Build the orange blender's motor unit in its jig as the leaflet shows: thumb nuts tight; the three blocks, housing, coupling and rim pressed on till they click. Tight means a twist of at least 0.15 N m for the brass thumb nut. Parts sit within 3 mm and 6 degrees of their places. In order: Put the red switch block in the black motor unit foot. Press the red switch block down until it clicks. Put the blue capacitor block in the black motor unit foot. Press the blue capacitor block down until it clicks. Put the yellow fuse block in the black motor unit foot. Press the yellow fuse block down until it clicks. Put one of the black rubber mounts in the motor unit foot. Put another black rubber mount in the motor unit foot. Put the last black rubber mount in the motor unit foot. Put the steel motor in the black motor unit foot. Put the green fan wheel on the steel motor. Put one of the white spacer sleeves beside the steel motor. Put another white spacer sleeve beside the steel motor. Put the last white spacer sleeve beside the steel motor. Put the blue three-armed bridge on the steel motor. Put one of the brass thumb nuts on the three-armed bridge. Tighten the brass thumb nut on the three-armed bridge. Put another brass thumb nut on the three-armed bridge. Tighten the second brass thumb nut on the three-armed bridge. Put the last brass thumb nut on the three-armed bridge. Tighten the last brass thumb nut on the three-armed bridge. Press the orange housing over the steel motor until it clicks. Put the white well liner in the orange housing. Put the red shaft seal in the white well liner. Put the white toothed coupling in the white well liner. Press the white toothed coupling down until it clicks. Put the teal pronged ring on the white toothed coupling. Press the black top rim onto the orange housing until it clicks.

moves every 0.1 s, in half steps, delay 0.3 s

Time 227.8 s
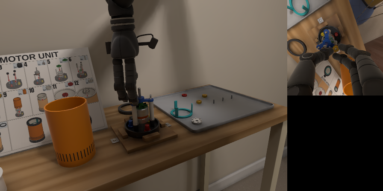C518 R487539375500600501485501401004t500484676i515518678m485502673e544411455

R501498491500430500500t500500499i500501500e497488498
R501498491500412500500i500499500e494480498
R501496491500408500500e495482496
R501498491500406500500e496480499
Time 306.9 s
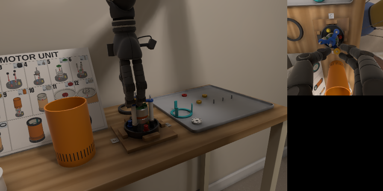C518 R488541376500600500533500406025t500476676i515524678m485523678e545411455

R498498496500444500500
R501500496500440500500
R500496497500454500500t500507500i500495500m500492500e498488496
R500496497500478500500t500509500m500490500
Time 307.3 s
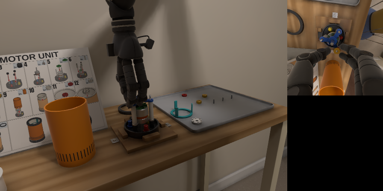C518 R487541376500600500551500414026t500476676i515524678m485523678e544410455

Rt500504500i500495500m500495500
Rt500504500i500494500m500495500
Ri500494500m500500499
Rt500501500i500498499m500497499
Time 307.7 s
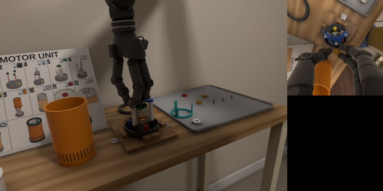C518 R487541376500600500573500431016t500481676i515521678m485518678e543408454

Rt500509496i500492496m500491496
Rt500517492i500486494m500484494
R500498497500510500500t500515493i500488495m500487495
R500498497502526501500t500515493i500487495m500487495
R501498498502538501500m500488496
R501496498500540500500i500487495
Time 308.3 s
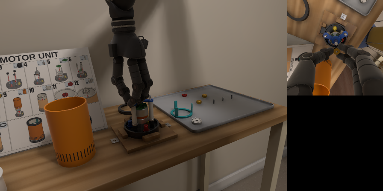C518 R487541376500600500573500431008t500485675i515517678m485515677e543408454

R501496498500540500500t500515493i500487495
R501498498500542500500t500516493i500487495m500488495e504506501
R500498497503532500500t500518491i500486494m500485493
R500496497502514501500t500520490i500486494m500482492
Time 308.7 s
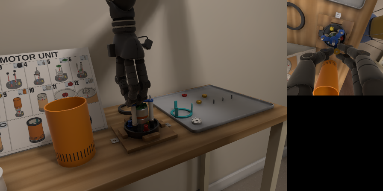C518 R487541376500600500553500415006t500486675i515515677m485513677e544410455

R498496496500504500500
hold
hold
Rt500510496i500493498m500491497
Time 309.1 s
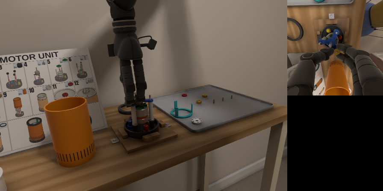C518 R488541376500600500534500406006t500486675i515513677m485514678e545410455

Rt500499500i500499500m500499500
Rt500498500i500501500m500501500
R500498497t500498500i500503500m500502500
Rt500497500i500504500m500503500
Rt500494500i500507500m500507500
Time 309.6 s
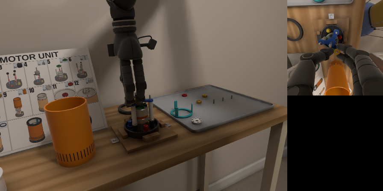C518 R488541376500600500534500406007t500485675i515514677m485515678e545410455

Rt500493501i500507500m500508500
R500498497i500507500m500506500
Ri500503500m500502500
hold
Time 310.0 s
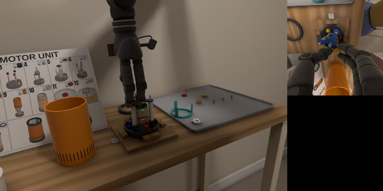C518 R488541376500600500533500406016t500480676i515519678m485519678e545410455

R500498497500486500500
R498498496500460500500
R498498496500444500500
R498498496500440500500e498486499
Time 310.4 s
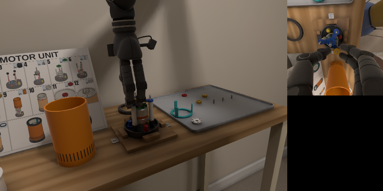C518 R488541376500600500533500406026t500476677i515524678m485524678e545410455

R499498494500454500500t500505500i500492500m500491500
R499496494500478500500i500489500m500490500
Rt500505500m500495500
Rt500505500i500501500m500496500
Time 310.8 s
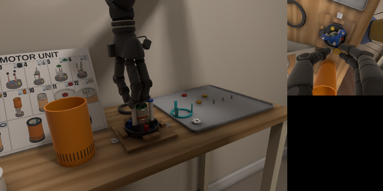C518 R487541376500600500566500425026t500476677i515524678m485524678e543408454

Rt500505500m500499499
Rt500505498i500494498m500494498
Rt500511495i500486496m500489496
Rt500514492i500483494m500485494
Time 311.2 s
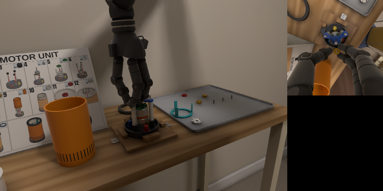C518 R487541376500600500573500431014t500481677i515518679m485517678e543407454

R501498498500510500500t500514493
R501498498500526500500t500516492i500484493m500486494
R501496498502538501500t500513494i500487495m500490496
R501496498502540501500
